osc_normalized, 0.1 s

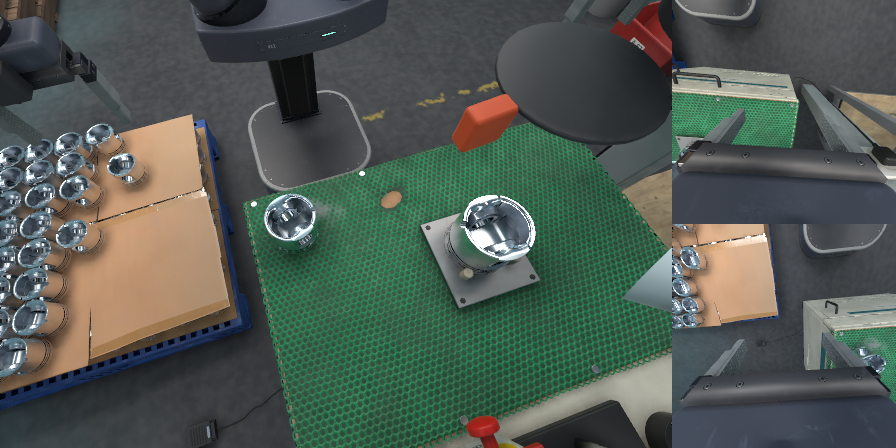R 465 -382 961, 0 0 -100, 0 100 0, 110. L 503 427 951, 0 0 -100, 0 100 0, 110. Camera 848 -126 1279, -38 10 -92, 30 95 -2

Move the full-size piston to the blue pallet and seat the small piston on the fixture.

[0.000, 0.000, 0.000, 0.000, 0.000, 0.000, -1.00, 0.022, -0.024, -0.011, -0.014, -0.031, -0.025, -1.00]
